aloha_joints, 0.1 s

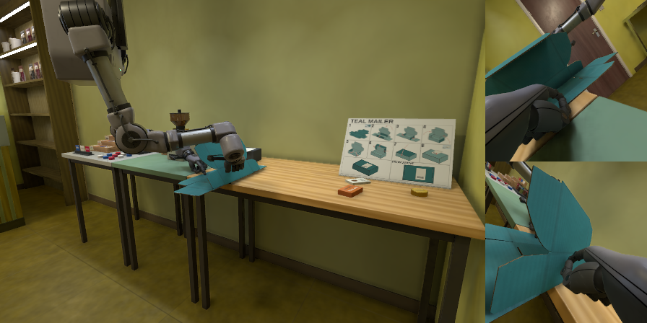R joints 10 1 86 54 -78 -74, 484 -109 823, 11 30 -95, 31 89 32, 0, tips 33 78 95, 26 107 122, 5 40 64, -11 38 59, -27 36 54. L joints -7 13 88 77 -63 -85, 392 168 761, 19 -40 -90, -41 80 -45, 0, tips 33 -79 93, 27 -111 121, 5 -41 64, -11 -37 59, -27 -36 54. Torso joints 692. Base. Camera 212 -1091 1110, 30 93 -21, 95 -32 -2
[-0.115, 0.227, 1.542, 1.351, -1.100, -1.486, 0.00, 0.033, -0.079, 0.093, 0.027, -0.111, 0.121, 0.005, -0.041, 0.064, -0.011, -0.037, 0.059, -0.027, -0.036, 0.054, 0.173, 0.015, 1.505, 0.941, -1.361, -1.290, 0.00, 0.033, 0.078, 0.095, 0.026, 0.107, 0.122, 0.005, 0.040, 0.064, -0.011, 0.038, 0.059, -0.027, 0.036, 0.054, 0.692, 0.000, 0.000, 0.000]

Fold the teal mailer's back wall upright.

[-0.112, 0.212, 1.524, 1.313, -1.093, -1.493, 0.00, 0.031, -0.068, 0.104, 0.026, -0.100, 0.124, 0.005, -0.040, 0.064, -0.011, -0.037, 0.059, -0.027, -0.036, 0.055, 0.111, -0.078, 1.569, 0.767, -1.341, -1.239, 0.00, 0.033, 0.078, 0.095, 0.027, 0.111, 0.120, 0.005, 0.040, 0.064, -0.011, 0.038, 0.059, -0.027, 0.036, 0.055, 0.691, 0.000, 0.000, 0.000]
